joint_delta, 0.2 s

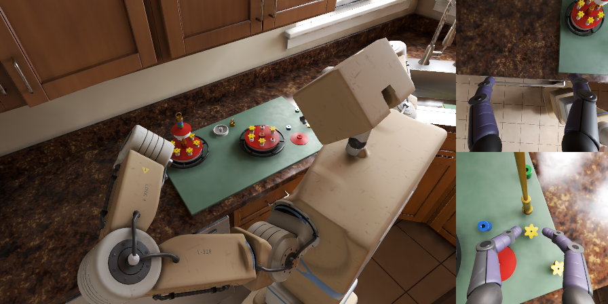R joints 113 68 -130 124 -70 -32 -90, 369 -471 49, 38 -28 -88, -59 -80 0, 35, tips 0 -27 146, 0 25 147. L joints 156 56 -126 120 -73 18 -129, 407 350 294, 46 -8 -88, -17 -98 0, 126, tips 0 75 146, 0 -74 147. Torso joints 565. Base. Camera -127 521 917, 52 -49 -70, -72 -70 -4

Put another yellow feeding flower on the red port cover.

R498496500500500500504501t500500500i500500500 B500500500
